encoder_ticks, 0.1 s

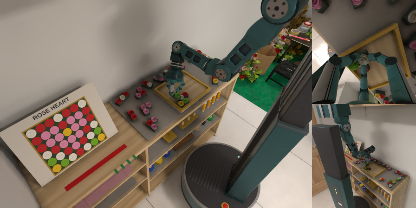R joints 17 13 81 37 -109 71, 426 -42 860, 1 0 -100, 17 -99 0, 26, tips 0 -21 152, 18 10 152, -19 11 153. Torso joints 801. Base. Camera 129 765 1731, 29 -58 -76, -89 -45 0
2244,2194,2966,2474,804,2854,26,0,-21,152,18,10,152,-19,11,153,801,0,0,2048

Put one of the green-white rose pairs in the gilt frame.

2245,2197,2960,2475,803,2851,11,0,-10,148,5,4,146,-3,0,144,801,0,0,2048
